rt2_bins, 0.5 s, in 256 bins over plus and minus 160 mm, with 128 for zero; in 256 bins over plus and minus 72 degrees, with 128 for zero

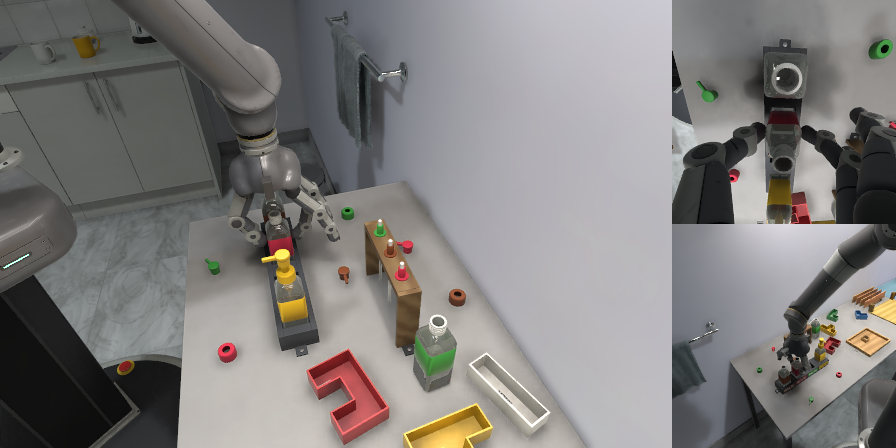R 292 429 90, 0 2 -100, 61 79 1, 44, tips 0 -36 176, 30 94 176, 0 32 178, -30 94 176. Base. Camera 770 63 578, -53 57 -63, 77 63 -7

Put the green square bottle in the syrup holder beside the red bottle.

0 129 127 175 128 128 128 145 128 125 128 128 146 116 128 132 128 128 146 116 128 128 128
